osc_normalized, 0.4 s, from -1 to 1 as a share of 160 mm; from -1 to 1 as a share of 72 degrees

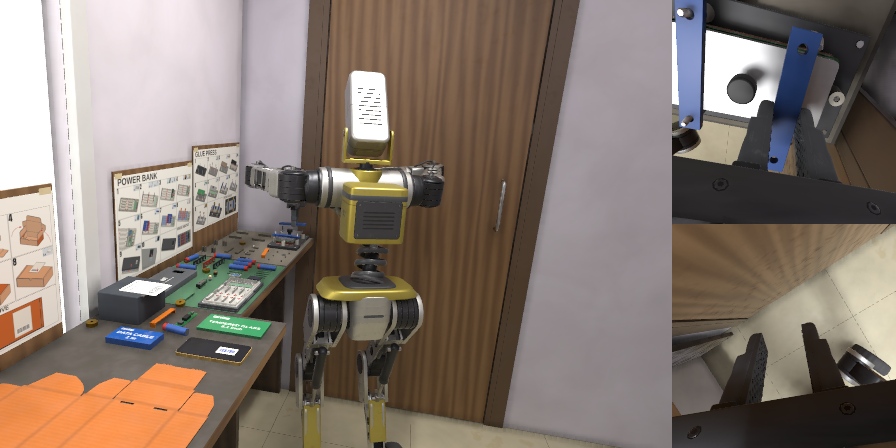R 384 -125 124, 28 -27 -92, -68 -74 1, 31. L 562 139 80, 0 0 -100, 92 -39 0, 19. Base. Camera -1261 397 515, 95 -23 -23, -22 -97 7

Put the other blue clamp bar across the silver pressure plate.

[0.000, 0.000, 0.000, 0.000, 0.000, 0.000, 0.44, 0.043, -0.017, -0.017, 0.036, -0.008, -0.007, 0.80, 0.000, 0.000, 0.000]
